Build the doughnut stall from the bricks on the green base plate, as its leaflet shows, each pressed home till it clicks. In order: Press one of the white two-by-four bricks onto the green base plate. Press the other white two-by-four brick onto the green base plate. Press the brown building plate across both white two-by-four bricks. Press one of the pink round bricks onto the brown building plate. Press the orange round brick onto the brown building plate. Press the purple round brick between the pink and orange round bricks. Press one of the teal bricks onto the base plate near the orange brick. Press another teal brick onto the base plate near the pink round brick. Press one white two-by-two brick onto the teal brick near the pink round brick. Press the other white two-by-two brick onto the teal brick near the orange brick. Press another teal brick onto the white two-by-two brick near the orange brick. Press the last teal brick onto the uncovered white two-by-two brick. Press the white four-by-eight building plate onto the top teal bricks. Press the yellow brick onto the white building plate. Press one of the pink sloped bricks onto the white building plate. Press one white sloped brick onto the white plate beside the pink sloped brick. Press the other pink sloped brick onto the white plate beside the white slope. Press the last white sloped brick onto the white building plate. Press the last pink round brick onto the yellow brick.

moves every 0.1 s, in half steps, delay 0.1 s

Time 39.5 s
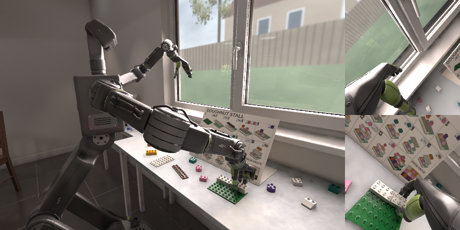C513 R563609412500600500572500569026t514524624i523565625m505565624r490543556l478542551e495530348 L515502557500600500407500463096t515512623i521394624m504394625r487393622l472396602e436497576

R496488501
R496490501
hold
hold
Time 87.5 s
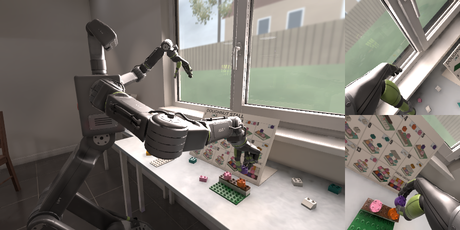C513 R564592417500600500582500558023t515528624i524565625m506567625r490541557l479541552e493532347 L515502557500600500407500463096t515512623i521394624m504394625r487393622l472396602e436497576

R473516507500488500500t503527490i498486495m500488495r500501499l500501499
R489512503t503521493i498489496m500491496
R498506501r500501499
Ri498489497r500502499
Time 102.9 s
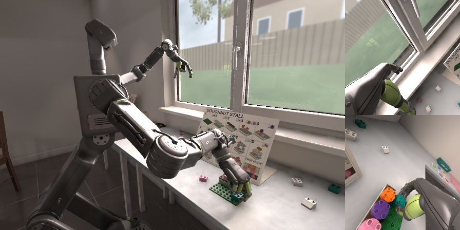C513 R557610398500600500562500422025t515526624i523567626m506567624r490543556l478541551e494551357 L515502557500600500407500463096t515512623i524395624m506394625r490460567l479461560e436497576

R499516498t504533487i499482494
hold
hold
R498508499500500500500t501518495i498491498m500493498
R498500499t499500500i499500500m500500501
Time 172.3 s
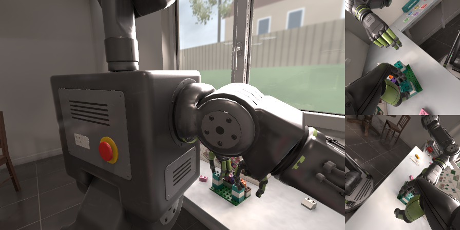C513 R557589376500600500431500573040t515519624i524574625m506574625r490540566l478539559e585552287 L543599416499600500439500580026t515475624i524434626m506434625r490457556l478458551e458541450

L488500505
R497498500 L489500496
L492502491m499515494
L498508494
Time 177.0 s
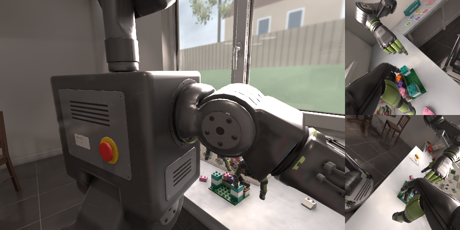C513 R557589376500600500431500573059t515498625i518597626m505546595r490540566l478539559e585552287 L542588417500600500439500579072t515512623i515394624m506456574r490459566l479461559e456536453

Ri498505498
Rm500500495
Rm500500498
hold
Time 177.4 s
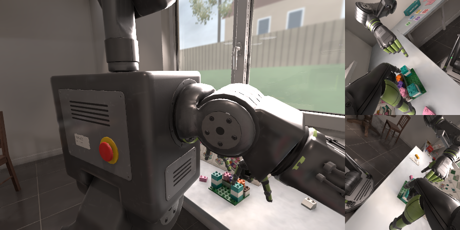C513 R557589376500600500431500573071t515488623i515604624m506544574r490540566l478539559e585552287 L542588417500600500439500579072t515512623i515394624m506456574r490459566l479461559e456536453

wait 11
R500482500500506497500t500512501i500493501 L490482506500504500500t500490501i499506502
R504468502500514497500t501516500i500488501 L479468518500508500500t501485501i500512502
R510464505500522497500t500516498i500488501 L458476541502514499500t501486499
R514470507500530497500t500512492 L438496560500520500500t500490495i500511498e452492514
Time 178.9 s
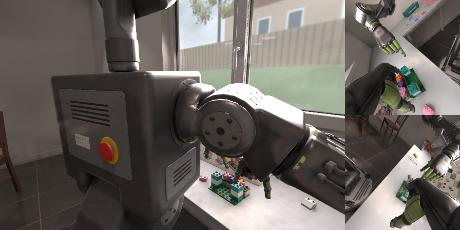C513 R558586376501600500435501576058t515498624i515597626m506544574r490540566l478539559e586550287 L540584419500600500442500581060t515503625i515400625m506456574r490459566l479461560e454534453

R518476509499536496500t501513484i500493490 L426514571498522501500t500490488i500510492
R518478509497538497500i500491486 L424522575500524500500t500489484i500512486
R519482507497540497500t501511490i501490483 L424528575500526500500t501490487i501511484
R521486506499540496500t500511496i501490489 L424528575501526502500t501488492i501510489
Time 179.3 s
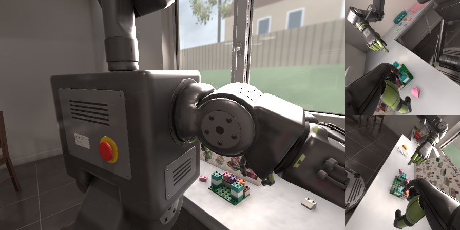C513 R562580378503600498460503591032t516515609i515582615m506544574r490540566l478539559e587547285 L523587435501600500458500591034t516486611i515419615m506456574r490459566l479461560e441535456

R519488507497538497500t500507498i501490495 L424528575501526502500i501509495e466502503
R518490506497538497500t500505499i501490499 L424526575500526500500t500496499i500503498m500500499l500500499e471498503
R518490506497538497500t501500500i501495500 L424528575500524500500t500499500i500504500m500501500l500501500e479500502
R519492507497540497500t500499500i500496500 L424530575501524502500i500502500l500500501
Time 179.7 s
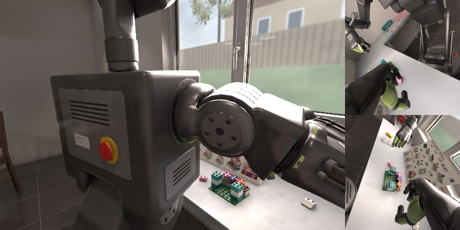C513 R567579379504600496485505599018t516524606i517571608m506544574r490540566l478539559e587547286 L509593450501600500474500596020t517477606i517428607m506456574r490459566l479461559e435536457

R519494507497540497500t500499500 L424528575501526502500l500500501
R519494504497538497500i500499500 L426528573501526502500t500499499i501504499l500499500
R519496504499538498500t501504499i501495498m500500499r500500499l501500499 L427532572501524502500t501492498i502510497m500500497r500500497l500500497
R519498504499538498500t501503500i500499500m501500500r499500500l501500500 L432538568501524502500t500499500i500500501m500499500r500501500l500500499
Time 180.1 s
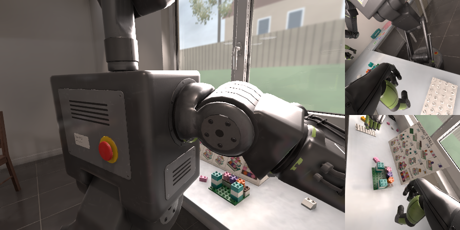C513 R571577380504600493514507599017t517523606i517568608m506544574r490540566l478539559e587551290 L493599466500600500492500600019t517477606i517430607m506457574r490459566l479461560e432537456

R519498504497538500500t501504499i501496498m500500499r500500499 L446540551500520500500t500501501i499497501r500500501
R521500503497540500500t500500501i500502501m500500501r500500501l500500501 L465540533500512500500l500500502
R521502503499540498500 L483528517501506502500m500500501
R521502503499538498500i499503501 L494514505e509496498
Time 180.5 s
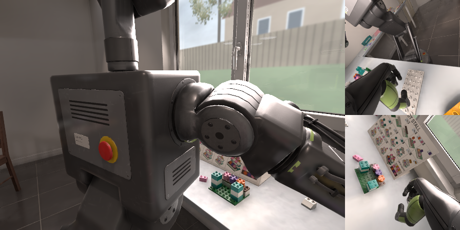C513 R576578382501600490543508590012t517527606i518565607m506543573r490540566l479539559e587555296 L481608478500600499505501600017t517476606i517431608m506456574r490460566l478461559e434540456

R520502502497538500500 Le507496502
R520504502497538500500 L500500497502500499500
R521506503500538500500
R521508503500540500500e499510524 L499498498
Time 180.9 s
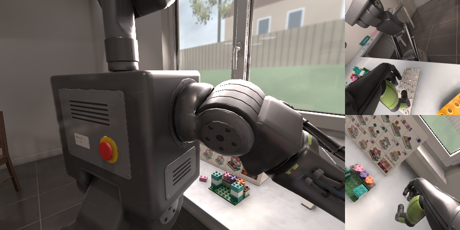C513 R581579382498599489567509574014t517526607i517568608m506543574r490540567l479539560e586559302 L481610478500600500507500600018t517476607i517430608m506456575r490459566l478461560e435540455

R521508500500540500500e510492521
R521508500500538497500e517480517
R521508500500538497500e519476516
R521508500500538500500e517476517
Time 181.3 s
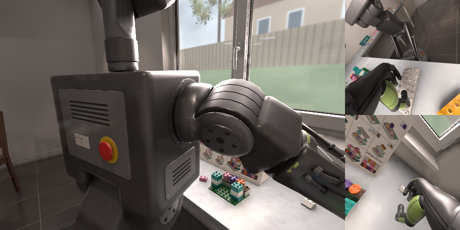C513 R586581383495599491587509548015t517526607i517568608m506543574r490540567l479539560e589557307 L481610478500600500507500600018t517476607i517430608m506456575r490459566l478461560e435540456

R523510499500538500500e516478515
R521512500502540499500e514480517
R521512500502540499500e513480518
R523512502502538499500e513480518
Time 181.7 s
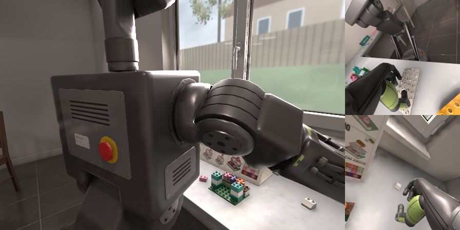C513 R591584384493599493598509520015t517526607i517568608m506543574r490540567l479539560e592552311 L481610479500600500507500600018t517476607i517430608m506456575r490459566l478461560e435540455

R523514502502538499500e511482519
R523514502502540499500e510484521
R523512502503540497500e509484523
R523512502502538496500e511480522
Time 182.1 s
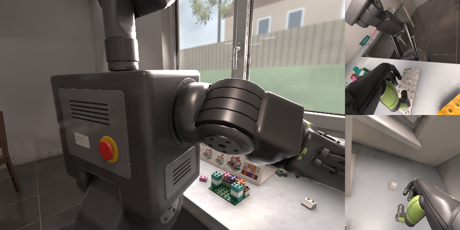C513 R596587384492600496600508495015t517526607i517568608m506543574r490540567l479539560e594549314 L481610478500600500507500600018t517476607i517430608m506456575r490459566l478461560e435539455

R524514501500538497500e511478525
R524514501500538497500e509476526
R524514503500538497500e508480528
R524514503500538497500e505484530
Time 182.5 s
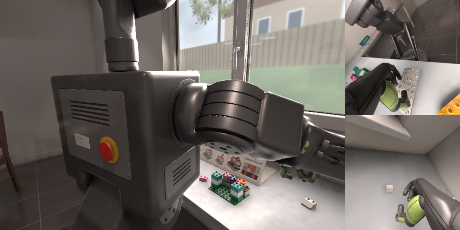C513 R601591385493600499594506466015t517526607i517568608m506543574r490540567l479539560e596544319 L481610478500600500507500600018t517476607i517430608m506456575r490459566l478461560e435540456

R524516503500540497500e503488529
R524514503502540496500e502488530
R525516505502538496500e499494530
R525516505500538497500e496500532
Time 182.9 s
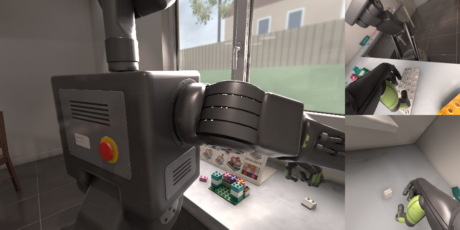C513 R607594386495600501580504440015t517526607i517568608m506543574r490540567l479539560e597541325 L481610478500600500507500600018t517476607i517430608m506456575r490459566l478461560e435540456

R525518505499538496500e496500535
R527520504499538496500e494502536
R525522505499538496500e490508537
R524526503497538497500
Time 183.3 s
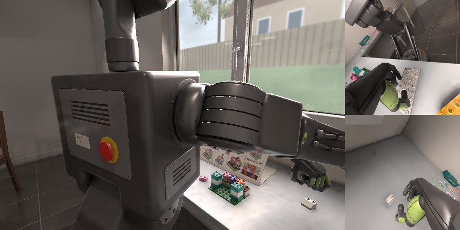C513 R613599388498600501559502419015t517526607i517568608m506543574r490540567l479539560e596541332 L481611478500600500507500600018t517476607i517430608m506456575r490459566l478461560e435540456

R521530503497532497500
R515528503500522497500
R508520501502512499500
R502510499
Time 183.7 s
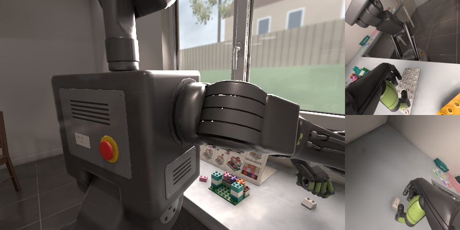C513 R618605389500600500538500408015t517526607i517568608m506543574r490540567l479539560e593544339 L481611479500600500507500600018t517476607i517430608m506456575r490459566l478461560e435540456

R499504498
R499500498499500498500
hold
hold
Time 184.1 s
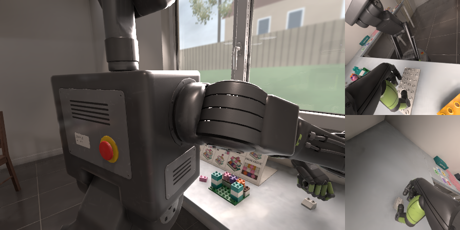C513 R618607389501600500536500407015t517526607i517568608m506543574r490540567l479539560e592545340 L481610478500600500507500600018t517476607i517430608m506456575r490459566l478461560e435540456

hold
hold
hold
L500498497
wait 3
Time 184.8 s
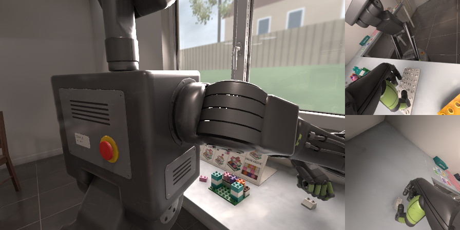C513 R618607389501600500536500407015t517526607i517568608m506543574r490540567l479539560e592545340 L481610478500600500507500600018t517476607i517430608m506456575r490459566l478461560e435540455

L500508497
L502520496
L502522496
L497516497
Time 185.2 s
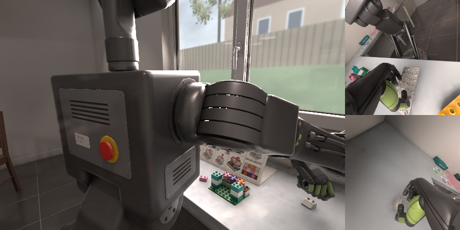C513 R618607389501600500536500407015t517526607i517568608m506543574r490540567l479539560e592545340 L481613478500600500507500600018t517476607i517430608m506456575r490459566l478461560e436541455

L497510497
L499508498t501495500i501505500
hold
L499506498
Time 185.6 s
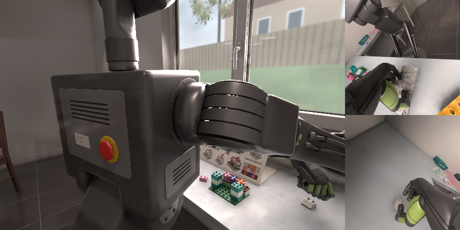C513 R618607389501600500536500407015t517526607i517568608m506543574r490540567l479539560e592545340 L481616478500600501506499600016t517475606i517432608m506456575r490459566l478461560e437542454

L499504498t500500499i500502499
Lt500496498i500506497m500500498r500500498l501500498
L497502497t500491497i501510496m500500497r500500497l501500497
Lt501489497i502511496m500500497
L499500498m500500497r500500497l501500497
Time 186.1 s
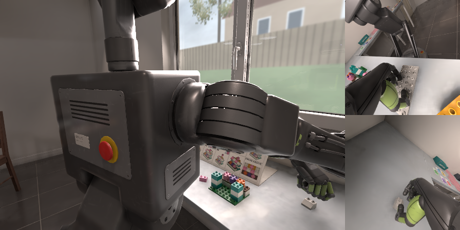C513 R618607389501600500536500407015t517526607i517568608m506543574r490540567l479539560e592545340 L481616478500600501507499600015t517474606i517433607m506456573r490459565l479461558e437542454

Lm500500497r500500497
Lt501489496m500500497l501500498
Lm500500497r500500497l500500498
hold
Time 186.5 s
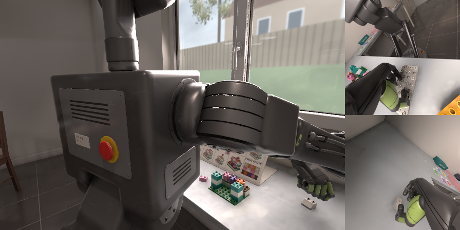C513 R618607389501600500536500407015t517526607i517568608m506543574r490540567l479539560e592545340 L481615478500600500506500600015t517474606i518433608m506456568r491460561l479461555e437542454

L499496498m500500497r500500497l500500498
L499492498
L499484498m500500497r499499498l500499498
L499478496
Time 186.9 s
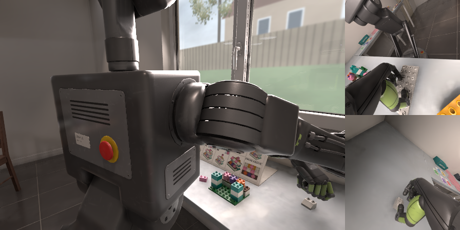C513 R618607389501600500536500407015t517526607i517568608m506543574r490540567l479539560e592545340 L482615478500600500507500600015t517474607i518433608m506456566r491460558l479461553e437542455

L504468492500496500500
L511460485500492500500m500499498r500499499l500499499
L528460468500482500500
L544462453500472500500e480488504
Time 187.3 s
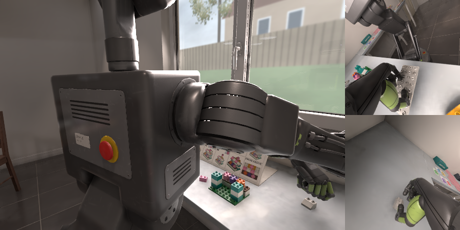C513 R618607389501600500536500407015t517526607i517568608m506543574r490540567l479539560e592545340 L484608476500600501502499600015t517474607i518433608m506456563r490459557l478459552e434540455

L553468442500466500500r500499499l500499499e481490503
L555472438500462500500e483496501
L556478437499462498500e486502499
L555480438499462498500
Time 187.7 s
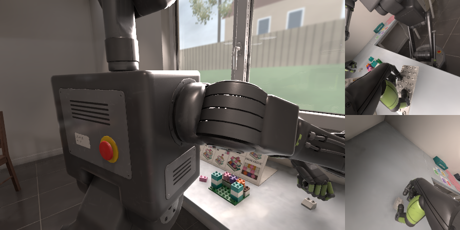C513 R618607389501600500536500407015t517526607i517568608m506543574r490540567l479539560e592545340 L495602464499600501476499597015t517474607i518433608m506455562r490458556l478458551e429538456

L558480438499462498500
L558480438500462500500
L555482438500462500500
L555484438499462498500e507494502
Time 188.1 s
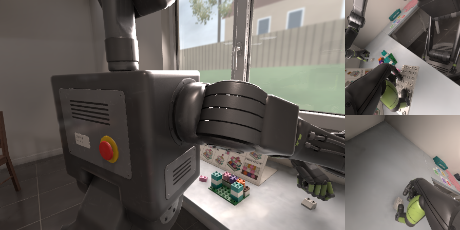C513 R618607389501600500536500407015t517526607i517568608m506543574r490540567l479539560e592545340 L508598450499600501450499587015t517474607i518433608m506455562r490458556l478458551e428538456

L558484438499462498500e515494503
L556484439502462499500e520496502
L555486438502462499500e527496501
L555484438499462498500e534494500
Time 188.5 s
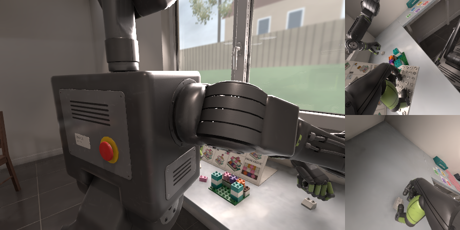C513 R618607389501600500536500407015t517526607i517568608m506543574r490540567l479539560e592545340 L521595437500600501428499569015t517474607i518433608m506455562r490458556l478458551e431537456

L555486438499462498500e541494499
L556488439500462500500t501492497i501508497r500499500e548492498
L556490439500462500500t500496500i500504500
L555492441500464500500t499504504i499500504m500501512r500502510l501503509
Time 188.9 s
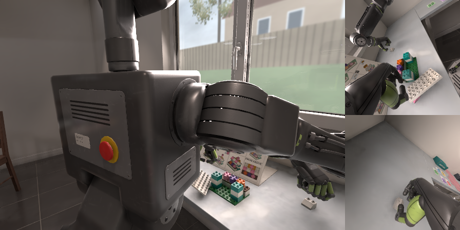C513 R618607389501600500536500407015t517526607i517568608m506543574r490540567l479539560e592545340 L533593424499600501411499547000t518464603i519444604m506455562r490457556l478458551e440536456

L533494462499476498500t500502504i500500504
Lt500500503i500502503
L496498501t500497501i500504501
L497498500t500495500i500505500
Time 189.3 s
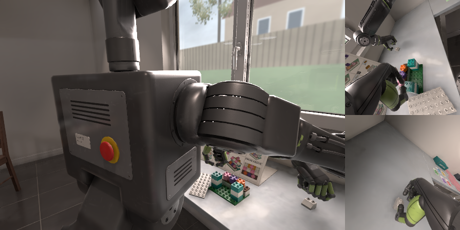C513 R619607389500600500536500407015t517526607i517568608m506543574r490540567l479539560e592545340 L540592418500600500406500534000t518465607i519445608m506456574r490460566l479461559e447536455

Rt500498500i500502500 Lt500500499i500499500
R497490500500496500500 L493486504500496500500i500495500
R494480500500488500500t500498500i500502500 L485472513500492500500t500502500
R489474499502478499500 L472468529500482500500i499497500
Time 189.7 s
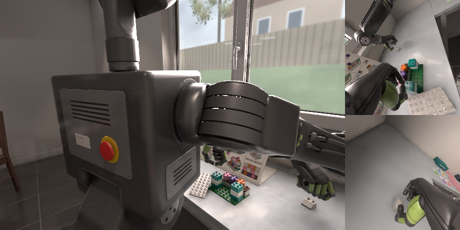C513 R618606389500600500539500408017t517524607i517569608m506543574r490540567l479539560e592545340 L539590418500600500405500532000t518463606i519444608m506456574r490459566l479461559e447536455

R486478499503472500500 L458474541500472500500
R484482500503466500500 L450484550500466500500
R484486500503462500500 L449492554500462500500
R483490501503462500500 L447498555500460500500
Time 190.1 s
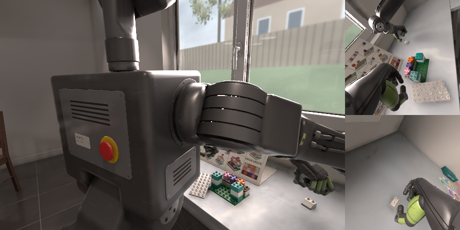C513 R615602389500600502562502421018t517524607i517570608m506543574r490540567l479539560e595543333 L529586429500600500400500507000t518464607i518442608m506456574r490459566l479461559e433534457

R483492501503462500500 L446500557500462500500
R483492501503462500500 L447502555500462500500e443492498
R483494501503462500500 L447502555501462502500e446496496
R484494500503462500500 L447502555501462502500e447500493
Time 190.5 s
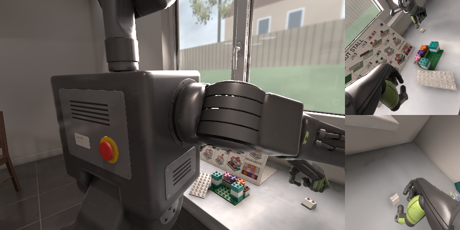C513 R612601390499600504582503442018t517524607i517570608m506543574r490540567l479539560e597541327 L518586442500600500403500478000t518464607i518442608m506456574r490459566l479461560e420533457

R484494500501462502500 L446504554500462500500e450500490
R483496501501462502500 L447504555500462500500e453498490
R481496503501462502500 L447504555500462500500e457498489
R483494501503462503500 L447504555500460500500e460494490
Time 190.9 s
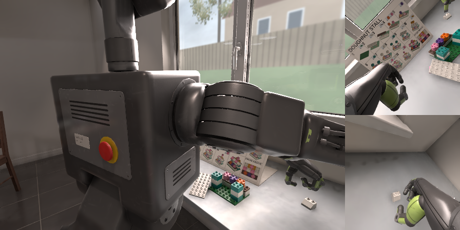C513 R609600390497600505593504465018t517524607i517570608m506543574r490540567l479539560e598539323 L508587452500600499411500454000t518464607i518442608m506456574r490459566l479461559e411533455

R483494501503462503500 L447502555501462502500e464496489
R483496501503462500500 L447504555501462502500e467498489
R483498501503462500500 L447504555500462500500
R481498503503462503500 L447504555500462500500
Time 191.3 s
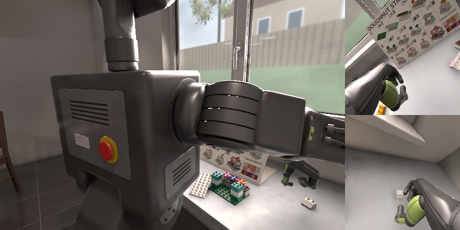C513 R605600391495600505600505493018t517524607i517570608m506543574r490540567l479539560e598537316 L496589464500600500428500430000t518464607i518442608m506456574r490459566l479461559e403532452

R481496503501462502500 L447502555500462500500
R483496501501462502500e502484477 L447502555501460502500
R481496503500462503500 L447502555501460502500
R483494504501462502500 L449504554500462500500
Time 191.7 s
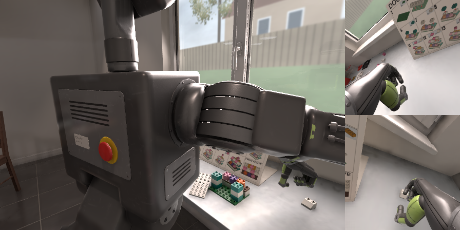C513 R601599392492600504597507522018t517524607i517570608m506543574r490540567l479539560e599535311 L485589477500600500452500412000t518464607i518442608m506456574r490459566l479461559e397532450

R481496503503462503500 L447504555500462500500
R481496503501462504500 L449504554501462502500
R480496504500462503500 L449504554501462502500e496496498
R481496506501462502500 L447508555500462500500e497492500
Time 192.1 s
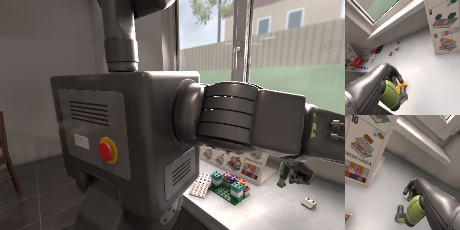C513 R597599393489599502587509549018t517524607i517570608m506543574r490540567l479539560e598532306 L474591489500600500479500402000t518464607i518442608m506456574r490459566l479461560e394531448

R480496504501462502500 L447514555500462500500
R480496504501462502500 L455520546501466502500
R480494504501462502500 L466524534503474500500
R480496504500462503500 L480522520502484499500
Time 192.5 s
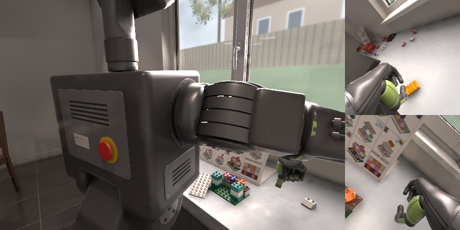C513 R592598394488599499566509574018t517524607i517570608m506543574r490540567l479539560e598530302 L463595501500600500507500400000t518464607i518442608m506456574r490459566l479461560e394532448

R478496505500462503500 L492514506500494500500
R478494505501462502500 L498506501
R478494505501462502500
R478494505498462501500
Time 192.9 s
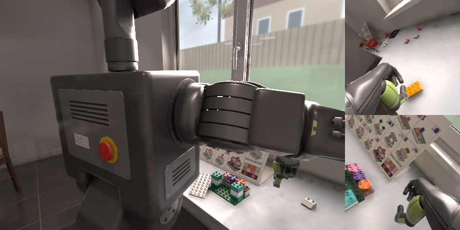C513 R588598395488599496545509589018t517524607i517570608m506543574r490540567l479539560e598529302 L462598502500600500510500401000t518464607i518442608m506456574r490459566l479461560e394533448

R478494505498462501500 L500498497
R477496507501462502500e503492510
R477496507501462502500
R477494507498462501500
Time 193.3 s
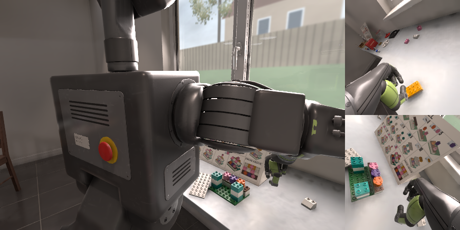C513 R583597397489599492515510598018t517524607i517570608m506543574r490540567l479539560e599528304 L462598502500600500510500401000t518464607i518442608m506456574r490459566l479461560e394533448

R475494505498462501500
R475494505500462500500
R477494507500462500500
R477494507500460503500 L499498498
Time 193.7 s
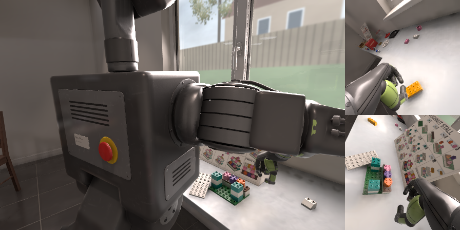C513 R579596398491599488490511599018t517524607i517570608m506543574r490540567l479539560e599528306 L462598502500600500510500401000t518464607i518442608m506456574r490459566l479461560e394533448

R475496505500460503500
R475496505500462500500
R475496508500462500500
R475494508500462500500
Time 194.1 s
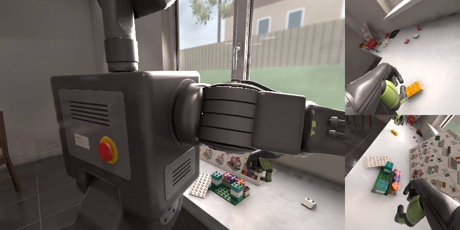C513 R573596400495599486458511590018t517524607i517570608m506543574r490540567l479539560e600530313 L462598502500600500510500401000t518464607i518442608m506456574r490459566l479461560e394533448

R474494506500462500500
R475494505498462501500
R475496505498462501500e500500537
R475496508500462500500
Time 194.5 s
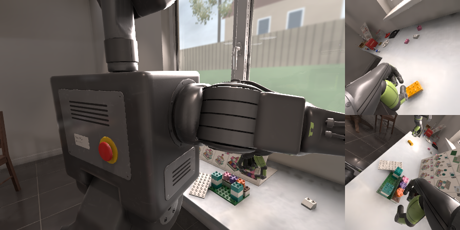C513 R568595401498599484434511574018t517524607i517570608m506543574r490540567l479539560e600531320 L462598502500600500510500401000t518464607i518442608m506456574r490459566l479461560e394533448

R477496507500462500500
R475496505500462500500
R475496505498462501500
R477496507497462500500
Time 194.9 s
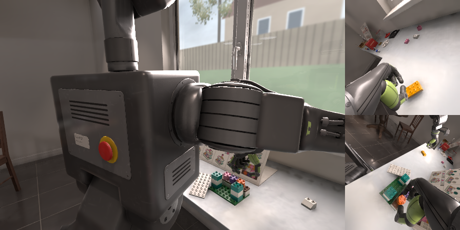C513 R563594403503599484415511552018t517524607i517570608m506543574r490540567l479539560e599532328 L462598502500600500510500401000t518464607i518442608m506456574r490459566l479461560e394533448

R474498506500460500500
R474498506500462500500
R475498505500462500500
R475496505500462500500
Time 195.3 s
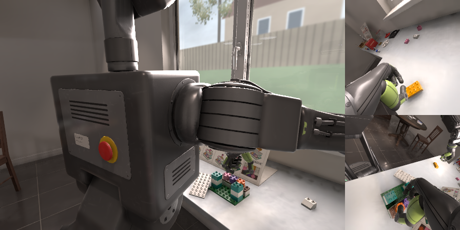C513 R558594405507599485405511529018t517524607i517570608m506543574r490540567l479539560e597533335 L462598502500600500510500401000t518464607i518442608m506456574r490459566l479461560e394533448

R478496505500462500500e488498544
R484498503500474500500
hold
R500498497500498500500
